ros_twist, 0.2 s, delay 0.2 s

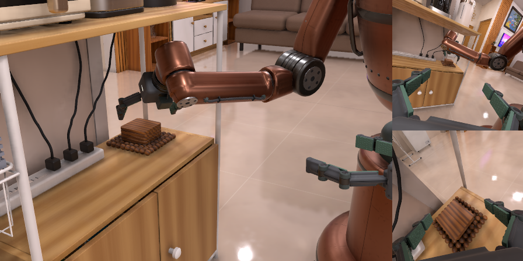R 645 -388 82, 15 -71 -69, -99 -16 -5, 138. L 381 99 147, 37 -92 -7, -93 -38 3, 138. Camera 805 682 461, -25 -89 -37, -96 27 0

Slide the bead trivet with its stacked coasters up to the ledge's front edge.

right_twist: {linear: {x: 0.011, y: -0.012, z: -0.002}, angular: {x: -0.03, y: 0.05, z: -0.04}}
right_gripper: {position: 0.138}
left_twist: {linear: {x: 0.000, y: 0.000, z: 0.000}, angular: {x: 0.00, y: 0.00, z: 0.00}}
left_gripper: {position: 0.138}
